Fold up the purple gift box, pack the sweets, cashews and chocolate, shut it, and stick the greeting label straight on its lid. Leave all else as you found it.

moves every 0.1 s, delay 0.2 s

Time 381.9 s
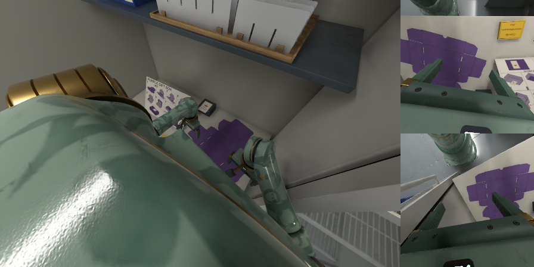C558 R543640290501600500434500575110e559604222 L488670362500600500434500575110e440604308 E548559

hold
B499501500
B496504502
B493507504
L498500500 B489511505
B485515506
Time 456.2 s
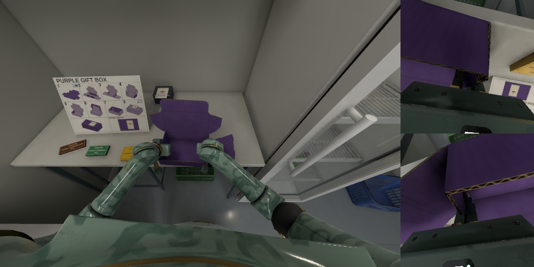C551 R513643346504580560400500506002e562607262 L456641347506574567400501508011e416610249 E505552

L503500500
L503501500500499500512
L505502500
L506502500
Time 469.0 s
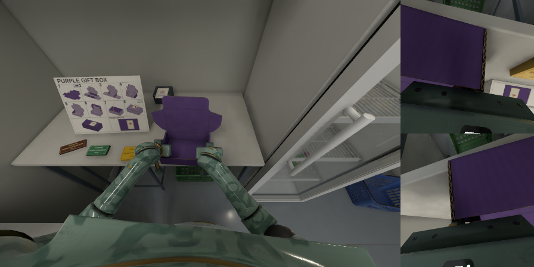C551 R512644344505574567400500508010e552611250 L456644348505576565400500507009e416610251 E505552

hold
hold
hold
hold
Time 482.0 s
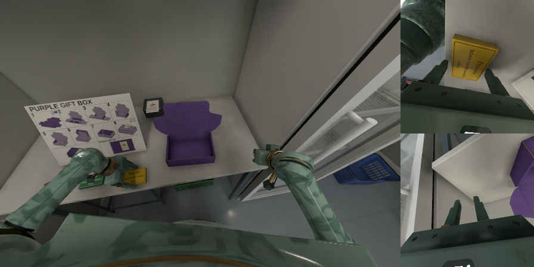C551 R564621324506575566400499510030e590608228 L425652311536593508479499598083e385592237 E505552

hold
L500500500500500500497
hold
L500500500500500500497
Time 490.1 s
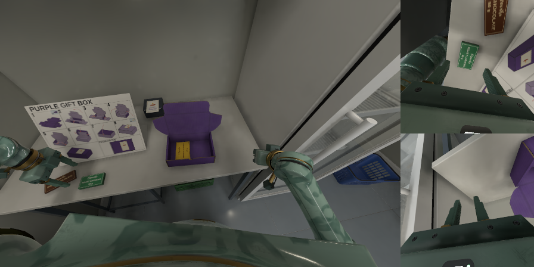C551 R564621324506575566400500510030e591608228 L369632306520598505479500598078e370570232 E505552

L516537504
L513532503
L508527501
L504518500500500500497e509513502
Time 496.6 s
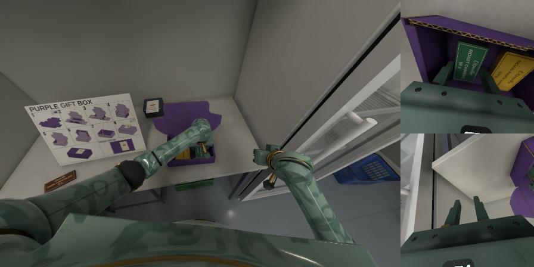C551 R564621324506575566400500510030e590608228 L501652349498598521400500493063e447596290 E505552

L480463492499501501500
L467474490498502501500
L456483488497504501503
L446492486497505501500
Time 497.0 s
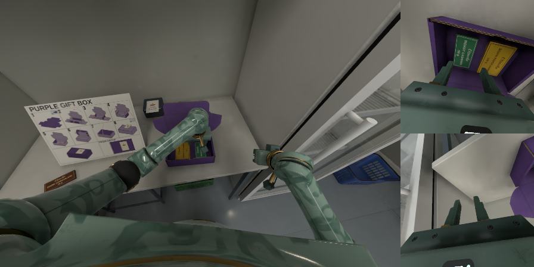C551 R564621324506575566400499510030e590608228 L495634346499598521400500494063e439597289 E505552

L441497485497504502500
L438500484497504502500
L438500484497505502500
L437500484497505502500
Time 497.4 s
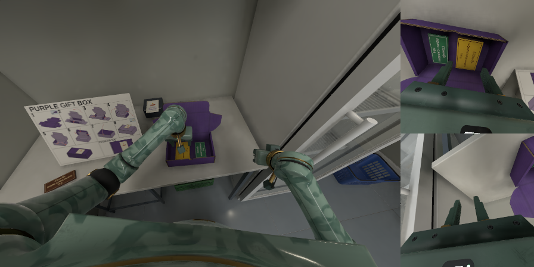C551 R564621324506575566400499510030e591608228 L475631341498598518400499499066e425599284 E505552

L437500484497505502500
L437499484496505502500e455486473
L438499484496504501503e459485471
L438500485497504501500e461482470
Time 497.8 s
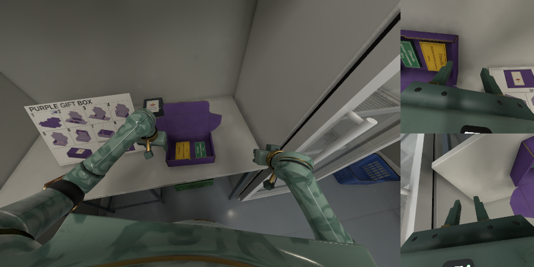C551 R564621324506574566400499510030e591608228 L445631334497599514400496507066e399595271 E505552

L438500485497505502500e463480470
L438499484497505502500e468478470
L438499484497505502500e472478471
L438499484494510503500e476477477
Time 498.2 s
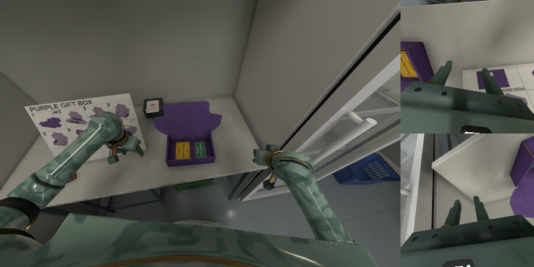C551 R564621324506575566400499510030e591608228 L419631327497599510401495515069e383586258 E505552

L438500483491516505503e479476485
L438499483489519506500e483478489
L438499483488520506500e487481492
L437499483488521506500e490484494
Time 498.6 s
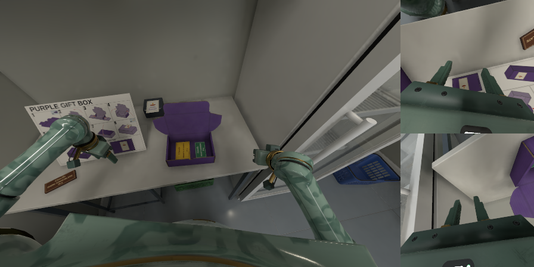C551 R564621324506575566400499510030e591608228 L392631321493600501406493533072e374577250 E505552

L436499482488521506500e493488495
L436499483488521506500e495491497
L437499483488521507500e496493499
L437499483488521507500e497494500
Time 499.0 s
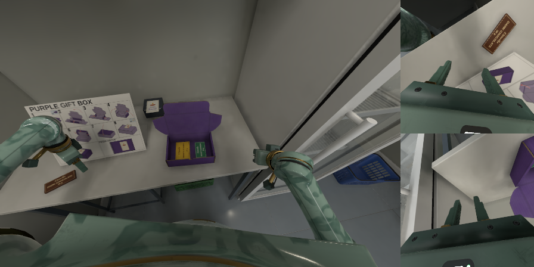C551 R564621325506574566400499510030e591608228 L365630314483598488421494561072e371571248 E505552

L441498484489520506500e498495501
L462499490493512504500
L486500496
L499500499499501501500
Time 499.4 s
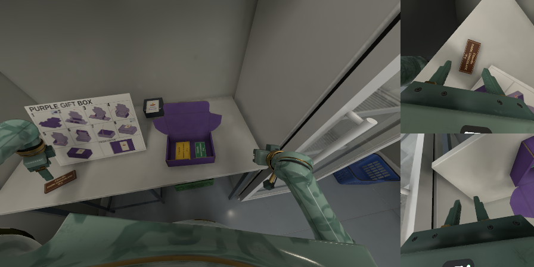C551 R564621325506574566400499510030e591608228 L342630308472594480440499580072e370569248 E505552

hold
hold
hold
hold
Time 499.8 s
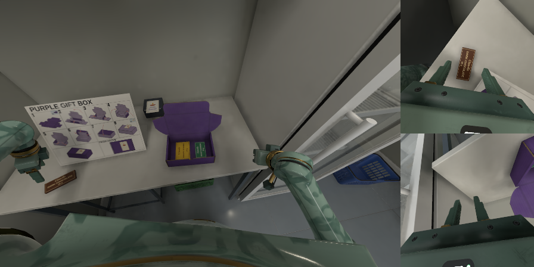C551 R564621325506575566400500510030e591608228 L338630307470593479443500582072e370569248 E505552

L501500500
hold
hold
L500500500
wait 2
L500518500
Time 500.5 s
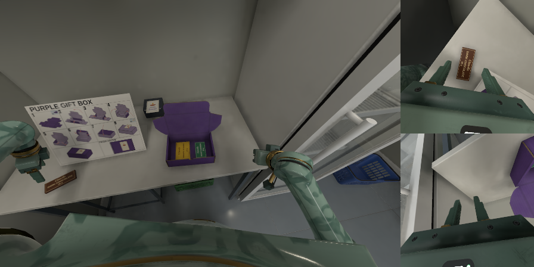C551 R564621325506575566400500510030e591608228 L338630307470593479443500582072e370569248 E505552

L499537499500500500497
L499543499
L498539499501500501500
L497533497501500501497
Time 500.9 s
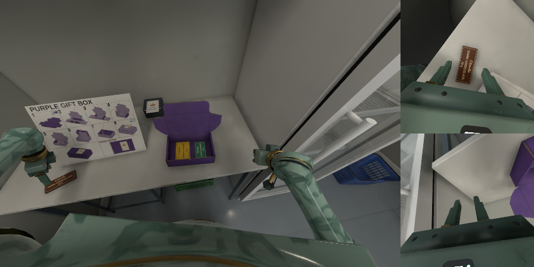C551 R564621325506575566400499510030e591608228 L338640307470593478443501582069e372573250 E505552

L496525496
L497513498500501500497
L499504499
hold
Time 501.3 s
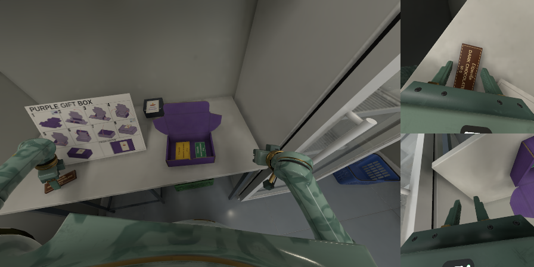C551 R564621325506575566400499510030e591608228 L337653306469593478443500582063e376579252 E505552

hold
hold
L500500500
L500501500
L500503500
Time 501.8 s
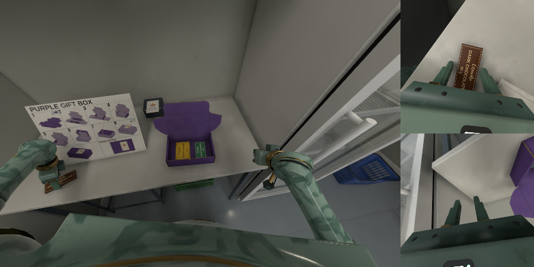C551 R564621325506575566400500510030e591608228 L337653306469593479443500582063e376580253 E505552

L500505500
L500505500
L500504500
L500500500
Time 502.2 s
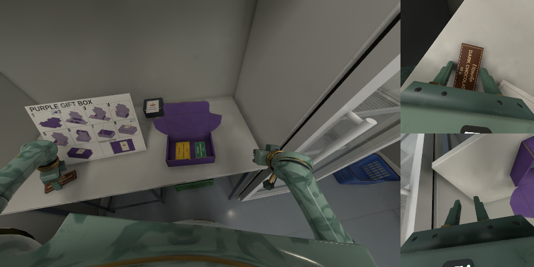C551 R564621325506575566400500510030e591608228 L337655306469593478443500582063e377580253 E505552

hold
hold
hold
hold
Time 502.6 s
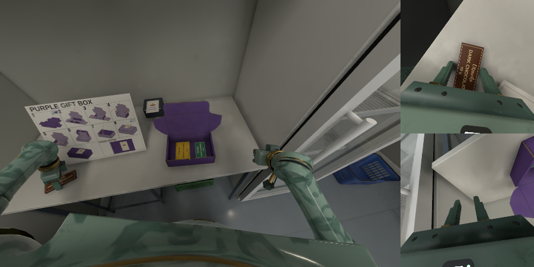C551 R564621325506575566400499510030e590608228 L336655306469593479443500582063e377581253 E505552

hold
L500499500500500500497
hold
L500498500
L500498500500500500497
hold
L500500500500500500497
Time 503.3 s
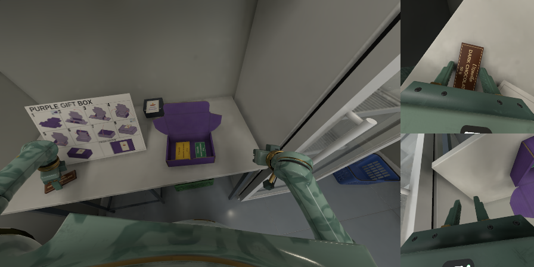C551 R564621324506575566400500510030e591608228 L337655306469593479443500582060e377580253 E505552

hold
L500500499500500500497
hold
L500499500500500500497
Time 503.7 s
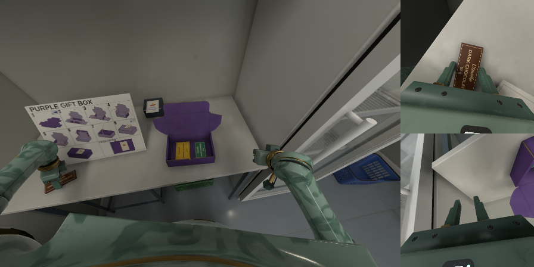C551 R564621325506575566400500510030e591608228 L337655306469593479443500582054e377580253 E505552

hold
L501497500
L506482502
L514467505501502500500
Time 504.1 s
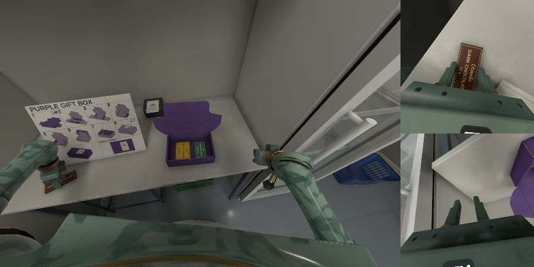C551 R564621324506575566400500510030e591608228 L337655306469593479443500582050e377580253 E505552

L528467510500511500500
L541476515500521500500
L552484520499526500500
L559489523499527500500
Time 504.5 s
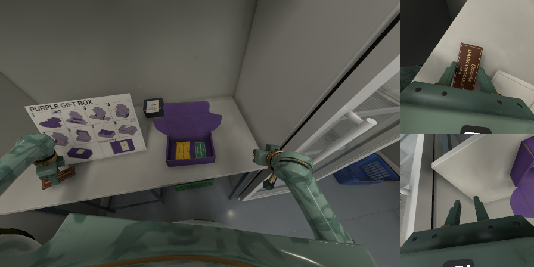C551 R564621325506574566400500510030e591608228 L343644308468593481449499586050e374576249 E505552

L561491524500528499500e507510507
L562492523500528499500e510514510
L563492523500528499500e513515514
L563491524500527499500e515516518
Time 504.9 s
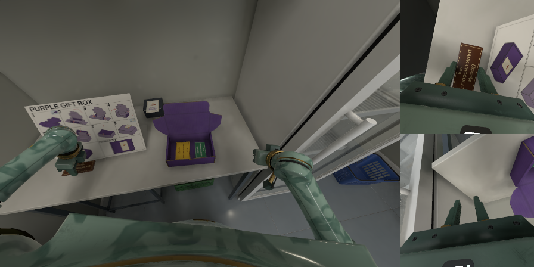C551 R564621324506575566400500510030e591608228 L366639317462593495486500599050e374577249 E505552

L562491524500527500500e518517521
L562491524500527500500e521518522
L562491523500527499500e523518523
L563492521500527499500e525517523
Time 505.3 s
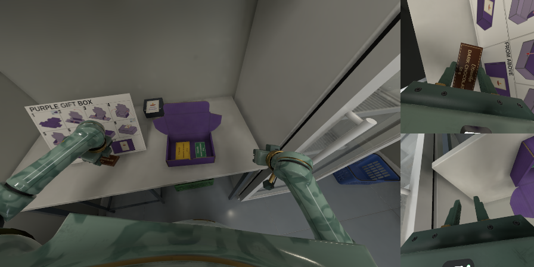C551 R564621324506575566400500510030e591608228 L396635328464592512531500595050e383586259 E505552

L564494519500527500500e527515523
L564494517500527500500e528513523
L565496515500527499500e529512522
L565497513500527499500e529510521
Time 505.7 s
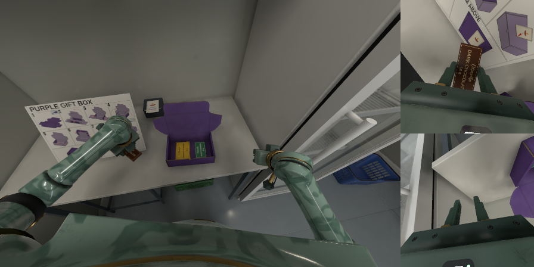C551 R564621325506574566400500510030e591608228 L423632337471592525566501575050e395593270 E505552

L566498510501527499500e530508520
L566499508501527499500e531506519
L565501508500527499500
L561504508500526499500
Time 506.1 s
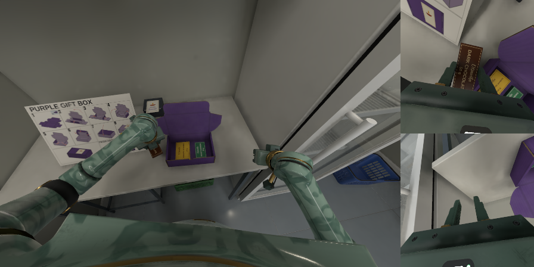C551 R564621324506575566400500510030e590608228 L448631342482593533588501547050e405596276 E505552

L547513509500520500500
L531522510500512500500
L515531508500506499500
L504535505
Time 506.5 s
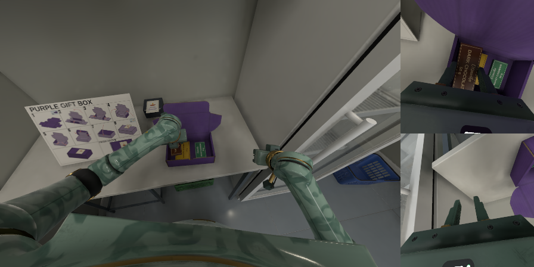C551 R564621325506575566400500510030e590608228 L473633345494593537599501513050e417596284 E505552

L498531501
L498522500
L498512499
L499504499
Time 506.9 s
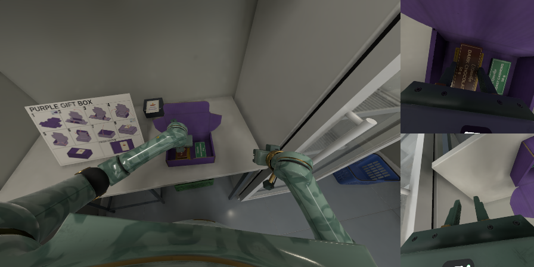C551 R564621324506575566400500510030e591608228 L477646348497593538600501507050e421597284 E505552

hold
hold
hold
hold
L499499500
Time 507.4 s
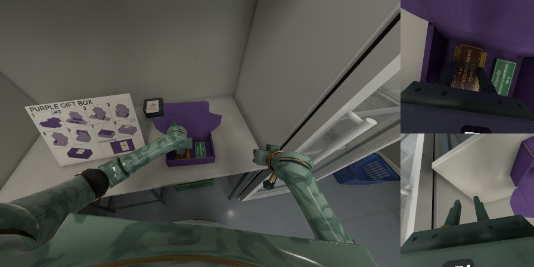C551 R564621325506575566400499510030e590608228 L477649348497593538600500508050e420598284 E505552

hold
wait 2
R490494511497488497500
R480489522494476495503 L500500499500500500509
R477487527493471494500
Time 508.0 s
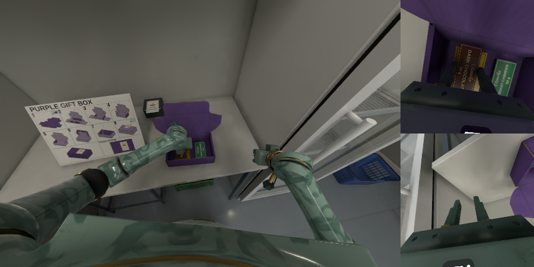C551 R563621325505575566400500508030e591608228 L477649348497593538600500508050e420598284 E505552

R477487526493470494500 L500497500
R477487525494470494500 L499478497
R478487524494470494504 L498459493500499500500
R478486524493470494500 L493455491499498499500
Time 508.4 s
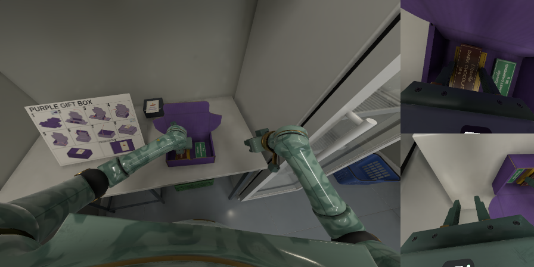C551 R554616336486582556406508466033e594604247 L477648348497593537600500508059e420598284 E505552

R478486525493470493500 L488459490497495497500e492498499
R478486525493471493500 L480467488493486492497
R479486524493471494503e481475545 L473475487489477488500
R480486523494471494500e476473542 L469480489487473486500
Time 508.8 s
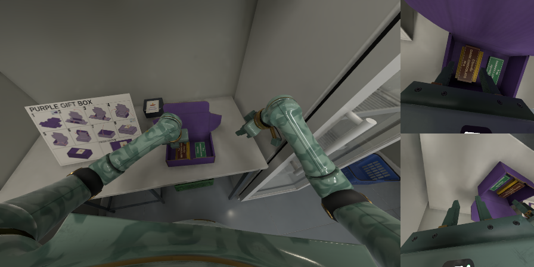C551 R545610347474589538431510428037e594594268 L473630344498594535599497514057e417596284 E505552

R480487523494471494500e473469540 L468483492486473486497
R480486524494471494500e469465539 L469485498486473485500
R481487524494472494504e464461538 L471485503486472485500
R482487524494473493500e458457533 L475485509487473486500
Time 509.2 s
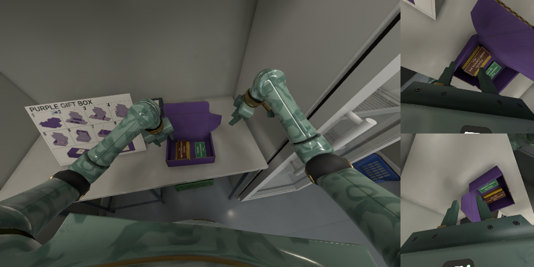C551 R536605358470594516469506405040e584582287 L460622340508598518584484551053e409594282 E505552

R484488522494474494500 L478485514488475486497
R490492513496482496500 L480485518488475486500
R496497505 L480484521487474486497
R501500501 L481483524487473485500
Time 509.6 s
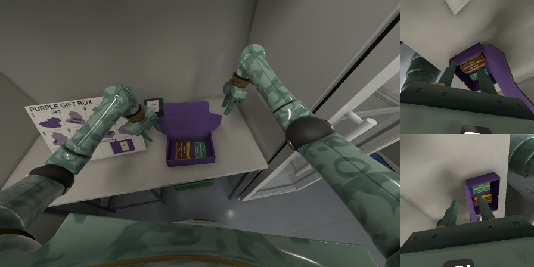C551 R529599367476597494511496401044e564560303 L449615346527596504549482585050e400586284 E505552

L482482525487473485500
L481483525487473486500e499488510
L481483525488474486500
L487489517492482490500
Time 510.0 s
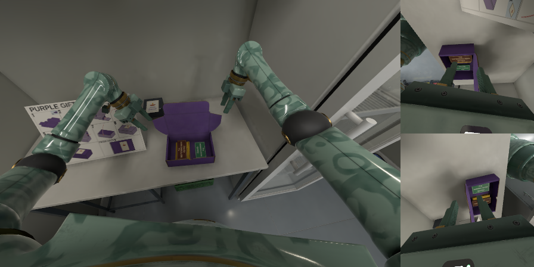C551 R529599368477597494511497401044e563559303 L441607356547588501508495600047e397580289 E505552

L495495506497493496497
L500499500500499500500
hold
hold
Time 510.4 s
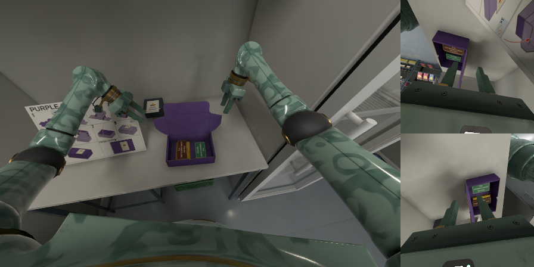C551 R529599368477597495511497401044e563560303 L437605361555584502492503600044e397578291 E505552

hold
R497512498500500500495 L507510500500500500496
R494524498 L514521500
R493530498500501500494 L517526500500499500495
R493530499501501500494 L517526500
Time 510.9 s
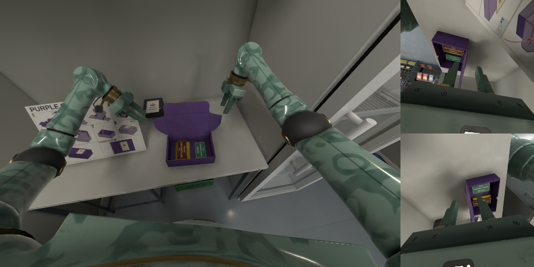C551 R528603367477597494511497401039e562562303 L439608361554584502492503600040e399580290 E505552

R493530498501501500494 L517526500501499500495
R494527498 L515524500
R496516498 L509514500
R498505499 L504505500
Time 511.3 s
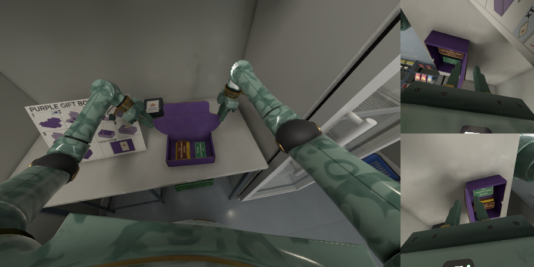C551 R525616367477597495510497401030e560566301 L447619361554584503491502600030e405586289 E505552

R500500500
R501499500500500500494 L500499499500500500494
hold
R500500499500500500494 L499499500500500500494
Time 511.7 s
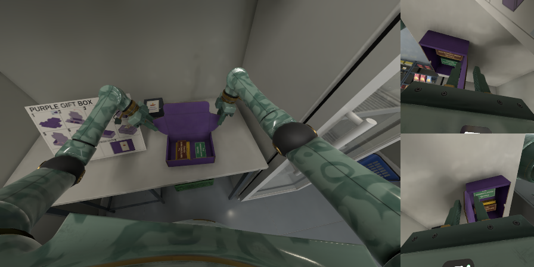C551 R524619367477597495510497401024e559566301 L448622362554584503491502600024e406587289 E505552

hold
R500500499500500500494 L500499499500500500494
R500499500
R500499500500500500496 L500500499500500501496
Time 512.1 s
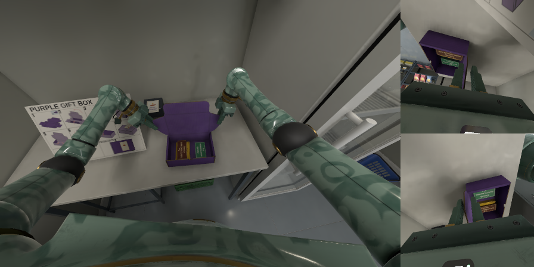C551 R524619367477597495510497401018e559567300 L448622362555584503491502600018e406587289 E505552

hold
R500500499500500500497 L500499500500500500497
hold
hold
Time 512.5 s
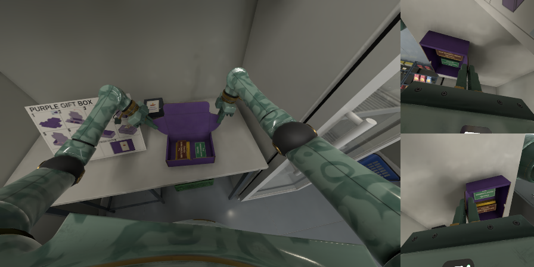C551 R524619367477597495510497401002e559567301 L448622361554584503491502600002e406586289 E505552

hold
R500499499500500500497
L500499500500500500504
hold
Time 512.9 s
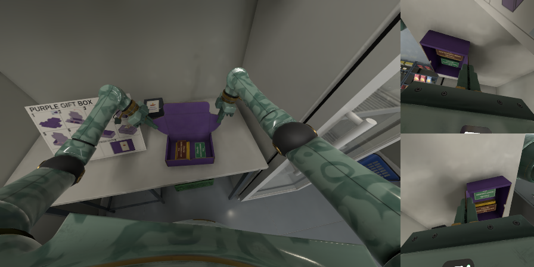C551 R524619367477597495510497400002e559567300 L448622361554584503491502600002e406586289 E505552

R500500500500500500504 L501499499
hold
hold
hold
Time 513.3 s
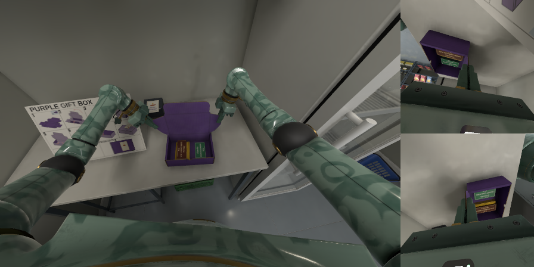C551 R524619367477597495510497400002e559566301 L448622361554584503491502600002e406586289 E505552

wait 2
R500499494500513499500 L502499495501487500500e495511484
R499499490500526499500 L503499490501474500500e489518470
R498499486500531499500 L505498486500469500500e489518467
R497499487499532499500 L506499487500469500500e493516471
R495500488499532499500 L508499490500469500500e498514475
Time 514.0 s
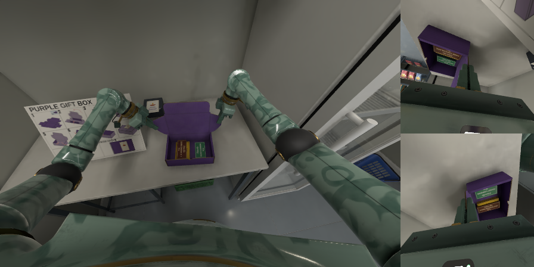C551 R524618364477597501485498401002e565575296 L449621359551584516467501594002e402592279 E505552

R494500489499531499500 L509500491500469500500e503514479
R493500489499531499500 L510499490501469500500e509515482
R493500489500532500500 L511500490501469500500e515516484
R492500489501532500500 L512500491503470500500e521517485
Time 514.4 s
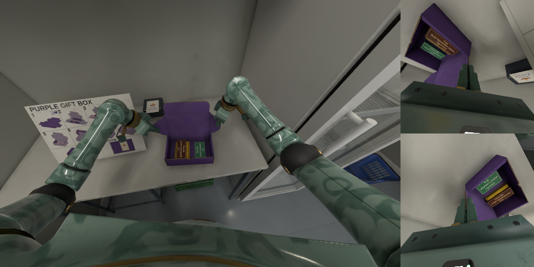C551 R522618360481598510447498415002e568580293 L451621355540585535432501574002e402596272 E505552

R492501490503531501500 L512501492504470500500e528519485
R491502490505530502500 L512502492506470500500
R491502490506530503500 L512503492508470499500
R491505488510529504500 L511506492511472499500
